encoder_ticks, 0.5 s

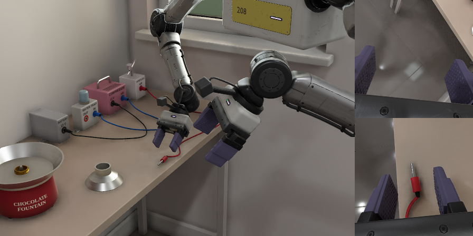R joints -14 57 -61 118 -54 -39 -88, 235 -233 54, 74 30 -60, 37 -93 0, 50. L joints 23 50 -22 124 -120 77 19, 481 255 333, 46 -40 -79, -46 -87 18, 94. Torso joints 468. Base. Camera 1053 905 769, -55 -73 -41, -79 61 -2
1889,2696,1357,3389,1436,1602,1051,50,2307,2618,1801,3464,682,2920,2267,94,468,0,0,2048

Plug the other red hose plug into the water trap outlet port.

1892,2691,1358,3372,1414,1628,1062,22,2307,2618,1801,3464,682,2920,2267,94,468,0,0,2048
